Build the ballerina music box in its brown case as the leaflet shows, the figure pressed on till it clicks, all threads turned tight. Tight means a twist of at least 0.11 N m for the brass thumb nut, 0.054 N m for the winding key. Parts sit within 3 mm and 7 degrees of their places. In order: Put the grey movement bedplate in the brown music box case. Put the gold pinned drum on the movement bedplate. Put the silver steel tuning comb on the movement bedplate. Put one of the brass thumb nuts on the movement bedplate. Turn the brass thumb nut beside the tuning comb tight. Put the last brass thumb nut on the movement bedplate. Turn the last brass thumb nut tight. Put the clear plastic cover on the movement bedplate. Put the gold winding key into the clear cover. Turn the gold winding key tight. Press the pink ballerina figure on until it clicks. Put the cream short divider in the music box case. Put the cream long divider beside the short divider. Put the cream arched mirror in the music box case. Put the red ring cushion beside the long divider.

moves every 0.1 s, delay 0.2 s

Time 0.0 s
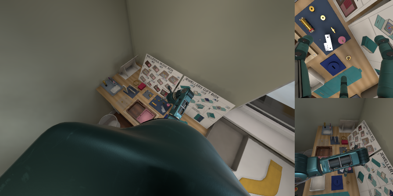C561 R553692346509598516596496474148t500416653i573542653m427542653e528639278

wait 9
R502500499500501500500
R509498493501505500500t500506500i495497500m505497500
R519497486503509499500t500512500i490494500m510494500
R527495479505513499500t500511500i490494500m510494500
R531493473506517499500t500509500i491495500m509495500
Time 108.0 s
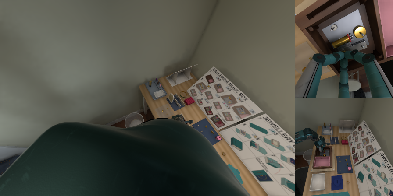C561 R553696297500600501449501414002t500492650i509505650m492505651e497646237

R501498500t500505497i490494494m510494493
R501496500t500494501i502501500m497502500
R500493500500497500500t500491503i506504502m493504502
R500493500500479500500t500490503i508504502m492505502
R500498499499460500500t500495502i506503502m494503502
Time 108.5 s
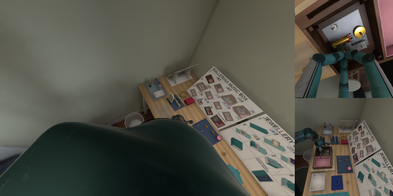C561 R553696297500600500449500414002t500491650i509505650m492505651e496646236

R501500500500448500500i502501501
R501500501500443501500
R501501501500441501500
R500503501500443500500
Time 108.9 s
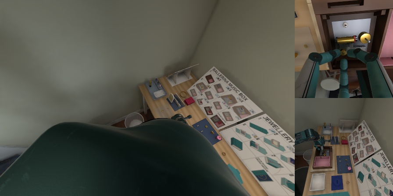C561 R553694297500600500494500400018t500483653i515509652m485509652e499647241

R500505500500461501500
R500507500500483501500
hold
hold
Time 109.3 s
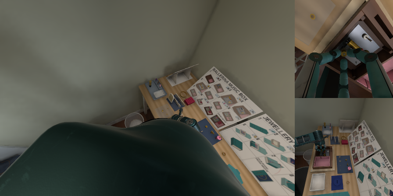C561 R553695297500600500563500422018t500483653i515509653m485509652e509647248

hold
R500501500t500502500i498499500m501499500
Rt500506500i496497500m504498500
hold
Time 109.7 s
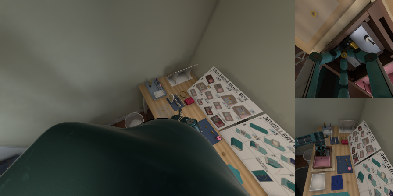C561 R553696297500600500566500424018t500483653i515509653m485509652e510647249

Rt500506500i499500500m504497500
Rt500500499m505497500
Rt500508496i490494495m508495496
Rt500517491i479488487m518490488
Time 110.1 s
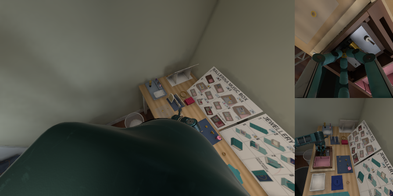C561 R553697297500600500565500424012t500487654i514508653m488507653e510647249

Rt500519490i477486485m520489485
Rt500515492i481489488m516491489
hold
Rt500511494m515491490
Rt500512493i482490488m516491489
Rm517490488
Rt500513492i480489486m518490487
Rt500514491m519489486
R500502500500510500500t500515491i479488485m520489485
R500502500500523500500t500516490i478487484m521488484
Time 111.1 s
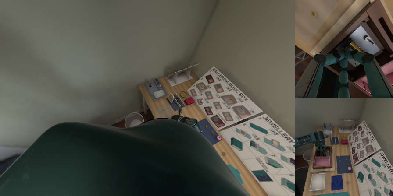C561 R553696297500600500565500424001t500493651i509505651m492505651e510647249

R500502500500531500500i477487483m522488483
R500502500500533500500t500517489i476486482m522487482
R500502500500533500500t500518488i475486480m523487481
R500502500500532500500i474485480m524486481
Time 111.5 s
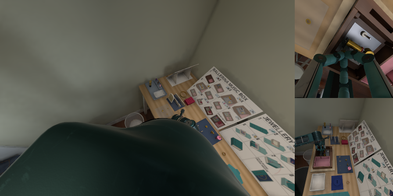C561 R553696297500600500544500410001t500493651i509505651m492505651e506647246

R500502500500523500500
R500502500500511500500
hold
hold
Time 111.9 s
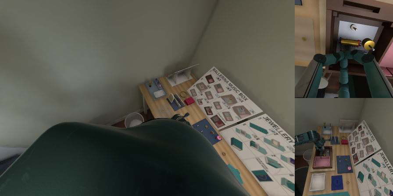C561 R553696298500600500505500400001t500493651i509505651m492505651e501647242

R500501500t500517489i476486482m523487482
R500499500t500508494i486492490m514492490
R500496500t500496499i500500498m500500498
R500494500t500489502i507504501m492504501
R500493500t500488503i508505502m491505502
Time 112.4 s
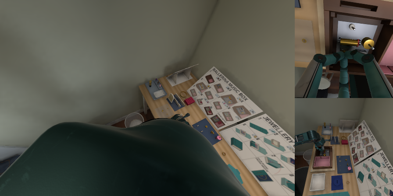C561 R553696297500600500503500400001t500492651i509505651m492505651e500647242

Rt500492503
Ri503502501m497502501
hold
R500499500t500501499
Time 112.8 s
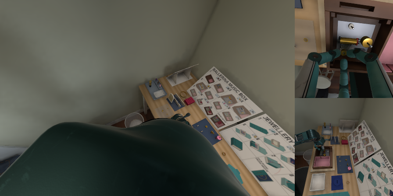C561 R553694297500600500502500400020t500481653i515509652m485509652e500647242

R501489500501500499500
R505478500503500497500
R516478499509500491500
R527484499514500485500
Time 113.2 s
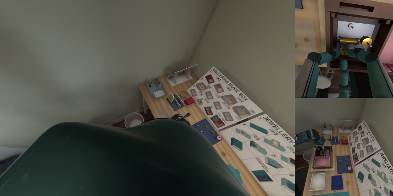C561 R553693297501600501502501400020t500482652i516509652m484509652e500647242

R532491499515499481500
R536494499514499479500
R542497499511500480500
R548498499507500483500
